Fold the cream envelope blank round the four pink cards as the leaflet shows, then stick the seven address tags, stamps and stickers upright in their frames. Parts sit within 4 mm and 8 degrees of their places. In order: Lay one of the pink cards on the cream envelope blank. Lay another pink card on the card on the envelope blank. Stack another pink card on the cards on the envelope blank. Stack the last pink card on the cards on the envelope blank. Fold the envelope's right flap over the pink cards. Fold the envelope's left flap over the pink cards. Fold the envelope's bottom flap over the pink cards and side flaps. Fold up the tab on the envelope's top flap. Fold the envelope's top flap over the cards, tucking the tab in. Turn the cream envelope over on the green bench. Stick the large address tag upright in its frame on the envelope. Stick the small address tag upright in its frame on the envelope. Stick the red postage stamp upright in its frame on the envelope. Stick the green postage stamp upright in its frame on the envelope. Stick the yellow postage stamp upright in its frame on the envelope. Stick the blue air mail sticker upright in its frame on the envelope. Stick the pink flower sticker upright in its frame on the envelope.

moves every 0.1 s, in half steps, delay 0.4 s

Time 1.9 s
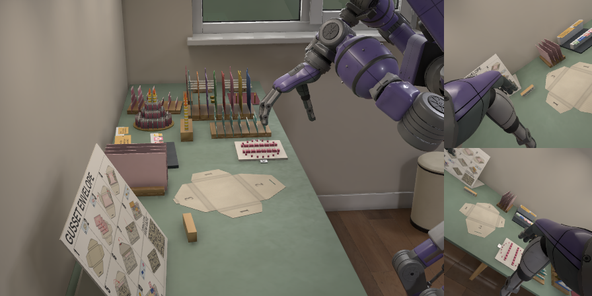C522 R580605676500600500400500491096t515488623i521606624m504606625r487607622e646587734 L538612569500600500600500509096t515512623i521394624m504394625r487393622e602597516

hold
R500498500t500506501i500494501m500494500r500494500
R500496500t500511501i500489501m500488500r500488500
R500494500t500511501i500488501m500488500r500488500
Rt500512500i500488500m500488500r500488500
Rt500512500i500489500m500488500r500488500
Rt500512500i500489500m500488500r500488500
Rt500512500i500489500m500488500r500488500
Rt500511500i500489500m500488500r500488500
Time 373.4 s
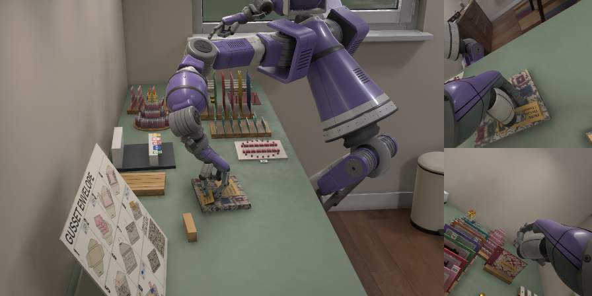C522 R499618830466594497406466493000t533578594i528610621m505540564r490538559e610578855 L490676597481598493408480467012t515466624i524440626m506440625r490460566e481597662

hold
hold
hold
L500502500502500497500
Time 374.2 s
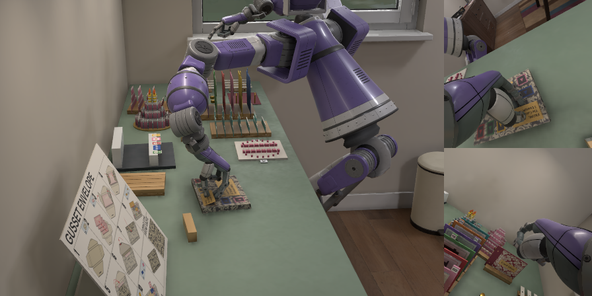C522 R499618830466594497406466493000t533578594i528610621m505540564r490538559e610578855 L490676597482598493409480463012t515466624i524440626m506439626r490460566e481597661

L498502499505500487500
Lm500501500
hold
hold
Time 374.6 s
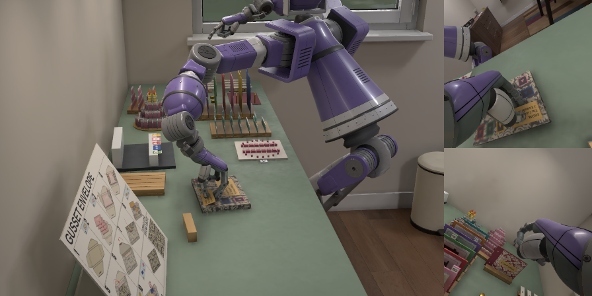C522 R499618830466594497406466493000t533578594i528610621m505540564r490538559e610578855 L490677596492600497408491463012t515466624i524440626m506439625r490460566e483600658

L498498499501510498500
L500498497501520496500
L500498497502526491500
L498498496503526487500e491518515
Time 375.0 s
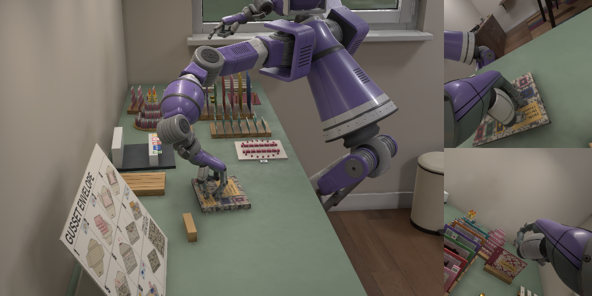C522 R499618830466594497406466493000t533578594i528610621m505540564r490538559e610578855 L490677596496600499407496463012t515467624i524440626m506440625r490460566e485601655

L497500495503524487500
L498504496503520487500e495526513
L498506499502512491500
L500506500
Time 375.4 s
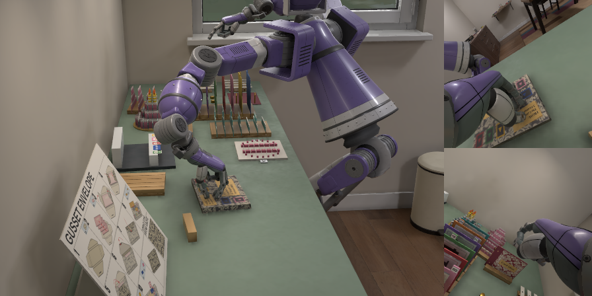C522 R499618830466594497406466493000t533578594i528610621m505540564r490538559e610578855 L490677596501600500403501476012t515467624i524440626m506440625r490460566e484602657

L500508500
L500506500
L500500500e498510506
L502494497t501501501
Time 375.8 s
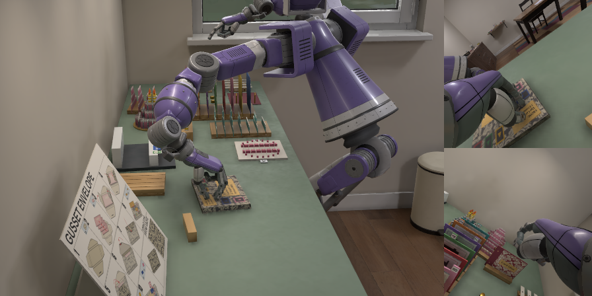C522 R499618831466594497406466493000t533578594i528610621m505540564r490538559e610578855 L490677595509600501401509488012t515466624i524440626m506440625r490460566e483607659

L504492488
L509492479
L510500475
L508504476e524514476
